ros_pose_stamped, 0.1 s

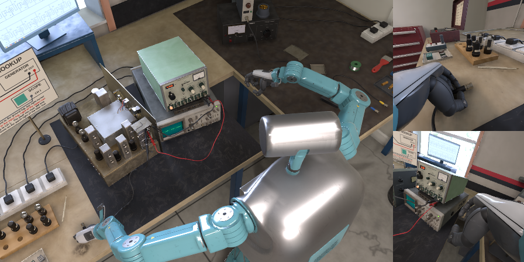R 519 -262 274, 16 42 -89, 99 0 17, 15, tips 17 26 106, 17 68 107, 7 43 74. L 518 633 -5, 60 -1 -80, -2 -100 0, 3, tips 17 -32 107, 18 -57 109, 7 -43 73. Base. Camera -236 508 1389, 51 -32 -80, -58 -81 -5
right_pose: {position: {x: 0.5187, y: -0.2618, z: 0.2737}, orientation: {x: -0.675, y: -0.700, z: -0.212, w: 0.093}}
right_gripper: {position: 0.0147}
right_thumb: {thumb_x: 0.0172, thumb_y: 0.0260, thumb_z: 0.1058}
right_index: {index_x: 0.0171, index_y: 0.0679, index_z: 0.1075}
right_middle: {middle_x: 0.0065, middle_y: 0.0435, middle_z: 0.0741}
left_pose: {position: {x: 0.5182, y: 0.6329, z: -0.0051}, orientation: {x: 0.948, y: -0.011, z: 0.317, w: 0.003}}
left_gripper: {position: 0.0030}
left_thumb: {thumb_x: 0.0173, thumb_y: -0.0323, thumb_z: 0.1067}
left_index: {index_x: 0.0185, index_y: -0.0571, index_z: 0.1086}
left_middle: {middle_x: 0.0066, middle_y: -0.0435, middle_z: 0.0728}
base: {forward: 0.0000, left: 0.0000, turn_left: 0.000}

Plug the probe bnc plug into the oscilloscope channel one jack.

right_pose: {position: {x: 0.5191, y: -0.2613, z: 0.2734}, orientation: {x: -0.675, y: -0.700, z: -0.212, w: 0.093}}
right_gripper: {position: 0.0151}
right_thumb: {thumb_x: 0.0171, thumb_y: 0.0261, thumb_z: 0.1058}
right_middle: {middle_x: 0.0065, middle_y: 0.0435, middle_z: 0.0743}
left_pose: {position: {x: 0.5183, y: 0.6313, z: -0.0087}, orientation: {x: 0.948, y: -0.012, z: 0.317, w: 0.005}}
left_gripper: {position: 0.0000}
left_thumb: {thumb_x: 0.0183, thumb_y: -0.0363, thumb_z: 0.1047}
left_index: {index_x: 0.0194, index_y: -0.0531, index_z: 0.1056}
left_middle: {middle_x: 0.0066, middle_y: -0.0435, middle_z: 0.0698}
base: {forward: 0.0000, left: 0.0002, turn_left: 0.000}
